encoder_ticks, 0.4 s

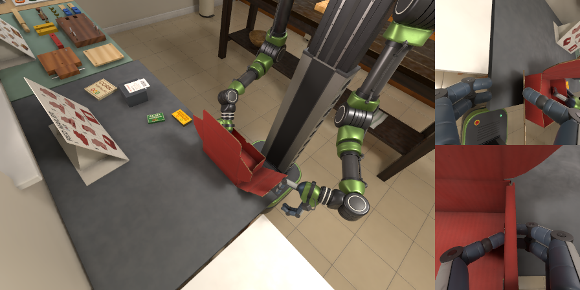R joints -8 -12 91 45 -49 57, 506 -118 19, 65 -4 -76, 6 -99 10, 4, tips 0 -10 128, 12 12 131, -12 10 130. L joints 36 5 79 77 -105 54, 514 286 110, 48 -52 -71, -7 -83 56, 45, tips 0 32 130, 12 -31 130, -12 -31 130. Torso joints 770. Base. Camera 943 341 864, -44 -41 -80, -76 65 8
1956,1912,3085,2562,1487,2694,4,0,-10,128,12,12,131,-12,10,130,2454,2108,2943,2927,853,2668,45,0,32,130,12,-31,130,-12,-31,130,770,0,0,2048

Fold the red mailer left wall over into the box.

1957,1910,3071,2582,1504,2663,0,0,1,120,12,2,125,-12,2,125,2446,2141,2777,2923,889,2530,45,0,32,129,12,-31,130,-12,-31,130,770,0,0,2048
